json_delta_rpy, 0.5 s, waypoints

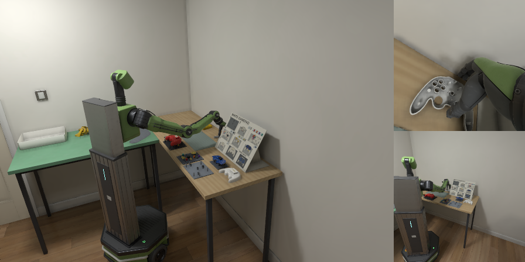R 711 -402 34, -1 0 -100, 84 -54 -1, 84, tips 15 -3 124, 24 96 125, 6 96 125, -10 40 66. Base. Camera -988 -1412 892, 73 56 -38, 59 -80 -4

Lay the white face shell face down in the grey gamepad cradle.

{"arm": {"position": {"x": 1.3, "y": -0.8, "z": -23.0}, "rotation": {"roll": -0.2, "pitch": -0.6, "yaw": 0.0}, "thumb": {"thumb_x": -0.7, "thumb_y": 0.0, "thumb_z": 0.0}, "index": {"index_x": 0.0, "index_y": -0.1, "index_z": 0.0}, "middle": {"middle_x": 1.0, "middle_y": 1.3, "middle_z": 0.1}, "ring": {"ring_x": 0.0, "ring_y": 0.0, "ring_z": 0.3}}}
